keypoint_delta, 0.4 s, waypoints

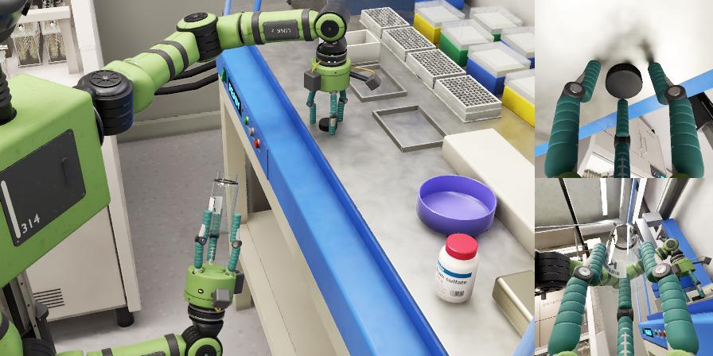R -89 684 867, 17 -87 47, 95 1 -33, 42. L 123 727 1260, 0 100 0, 16 0 -99, 57. Camera 742, -1 57 82, 100 1 0

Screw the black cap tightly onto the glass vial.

R500500500537500487462499513 L499501500495501539507501460
